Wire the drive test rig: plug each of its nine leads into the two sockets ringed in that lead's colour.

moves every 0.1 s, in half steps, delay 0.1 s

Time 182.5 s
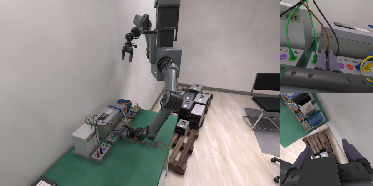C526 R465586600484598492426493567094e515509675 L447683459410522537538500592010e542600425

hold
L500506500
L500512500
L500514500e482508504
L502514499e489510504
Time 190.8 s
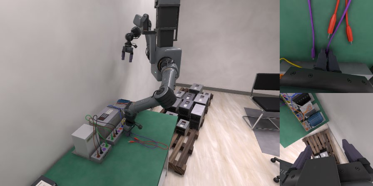C526 R465586600484598492426493567094e515509675 L470703471482598511446500416010e532594425

L506440494500510506500
L515414484497524514500
L525398476493540522500
L533390467487556530500
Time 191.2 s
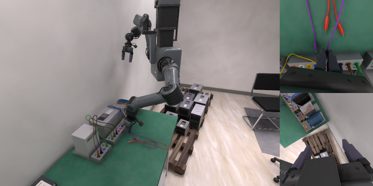C526 R465586600484598492426493567094e515509675 L474686468474596513432491427010e547586422

L536392459482566538500
L534402452479568542500e657458523
L523412441474568541500e644468535
L510426426469566543500e619478542
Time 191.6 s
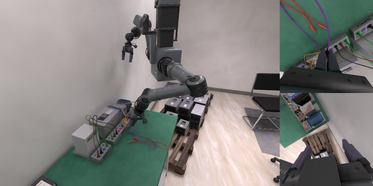C526 R465587600484598492426493567094e515509675 L481664457454588516413460471010e579577426

L496440410465564544500
L484458395463560545500
L471468383460556544500
L462484382456552543500
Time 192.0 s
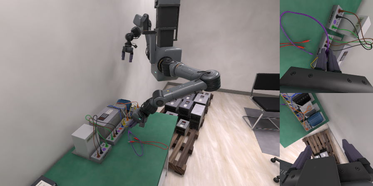C526 R465587601484598492426493567094e515508675 L479655438437576519426435518010e591574432

L456496388452550545500e478514487
L455512410449548546500
L456526435445544547500
L458542466442540546500
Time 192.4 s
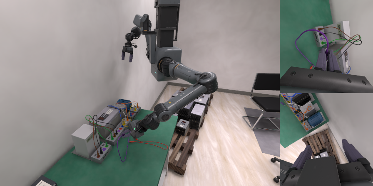C526 R465586600484598492426493567094e515509675 L469655416422558521466431564010e587576429

L457556494440536547500
L458568519442530546500
L460574536442526544500
L449578546441522542500
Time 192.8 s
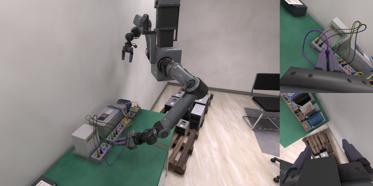C526 R465586600484598492426493567094e515509675 L459670417409536522510469594010e565584423

L433580551445518541500
L418560551464512530500e386592520
L410534539486504514500e440566522
L423516521e465536515
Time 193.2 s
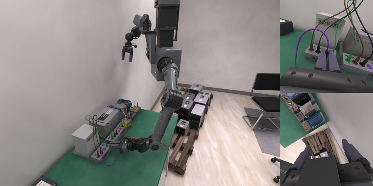C526 R464586601483598492426493567094e515509675 L445682426405522523523499597010e542598424

L441506513
L466502506
L488500502
hold
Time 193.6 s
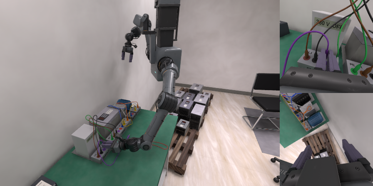C526 R465586601484598492426493567094e515509675 L434683428405522522523500597010e536603427

hold
hold
L500506500
L502512499
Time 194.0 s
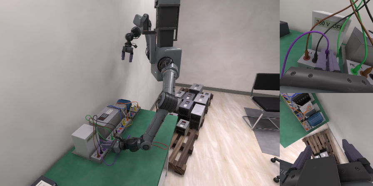C526 R465586600484598492426493567094e515509675 L434684428405522522523500597010e536604427

L503514501
L501514502
L503514503
L506516504
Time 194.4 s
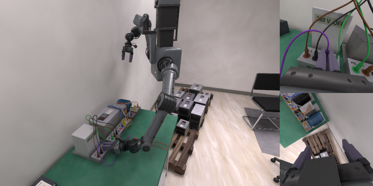C526 R464586600484598492426493567094e515509675 L434686428405522522522500597010e535606428

L508512504
hold
L506506504
hold
L506508504
L503516503
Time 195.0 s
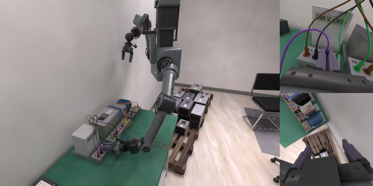C526 R464586600483598492426493567094e515509675 L434687428405521521522500598010e534608429

L503524503501500496500
L504526505500500494500
L506526504
L506528506
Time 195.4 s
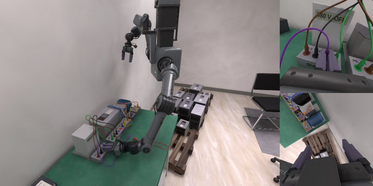C526 R465586600484598492426493567094e515508675 L434689428405521522522500597010e534610430

L506526506
L504520505500500494500
L503512503499500496500
hold
hold
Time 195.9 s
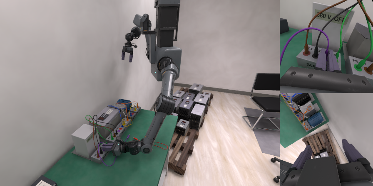C526 R465587600484598492426493567094e515509675 L434689428405521522522500597010e534610430

L501506502499500498500
L500502500500500500510
L500502500500500500509
hold
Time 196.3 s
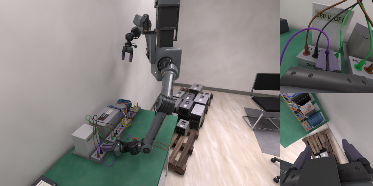C526 R465586600484598492426493567094e515509675 L434689428405520522523500597010e534610430

hold
hold
hold
L502494499
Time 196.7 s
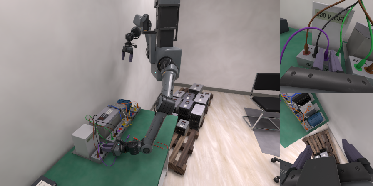C526 R465586600484598492426493567094e515509675 L434689428405521522523500597019e534610430

L514478497502500499500
L529458492503500497500
L541436485509498490500
L548420485520496484506
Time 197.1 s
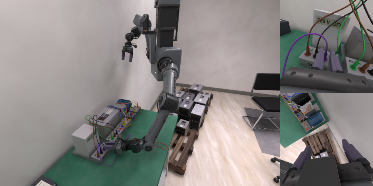C526 R465586601484598492426493567094e515509675 L439680426405523522521496598019e542600425

L549422500533490469500
L547436517543486455500
L544456540547484447500
L543476555547480443500
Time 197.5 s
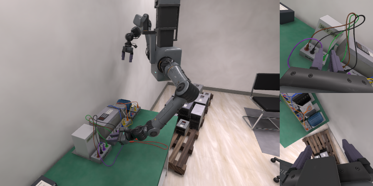C526 R465587600484598492426493567094e515509675 L449667428411540522508468594025e559585422

L541492562542474440500
L540500564537472438500
L539504567535468438500
L537508568531464438500
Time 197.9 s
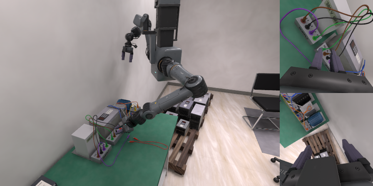C526 R465586600484598492426493567094e515509675 L459665444434572523465444575025e571578424

L537518568526462436500
L536526566521462435500
L535542562514462433500
L531556557507464432500e371524495
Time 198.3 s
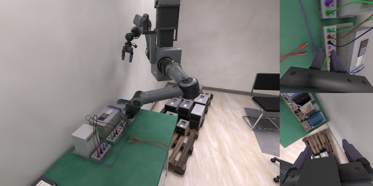C526 R465586600484598492426493567094e515508675 L466669456463590523427457553025e562580422

L522570545501474438500e362524507
L515576529498482448500
L511568517498490460500
L505550509498498475500
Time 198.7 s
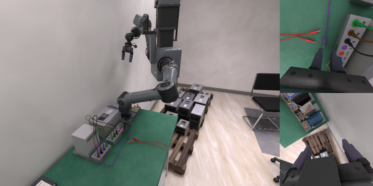C526 R465586600483598492426493567094e515509675 L471684465500598520408492537025e535585423

L501526502499500490500
hold
hold
hold
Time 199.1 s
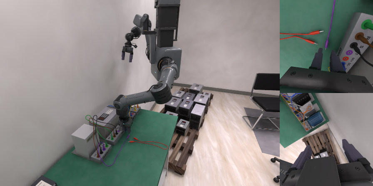C526 R465586600484598492426493567094e515509675 L472688465507598519407500537025e527588426

L498514501
L500528500
L500538500499498498500
L500544500
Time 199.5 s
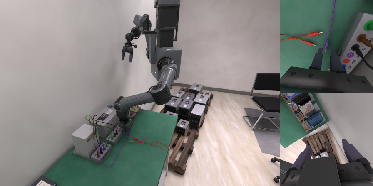C526 R465586600484598492426493567094e515509675 L471694465508598519407500536025e525590426

L500546500
L502540499
L500530500
L500520500
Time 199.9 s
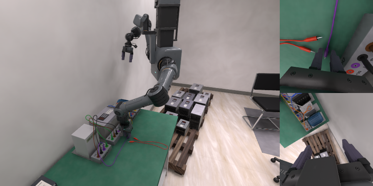C526 R465586600484598492426493567094e515509675 L472702465508598519407501536025e523593428

hold
L500502500
L500500500501500502475
hold
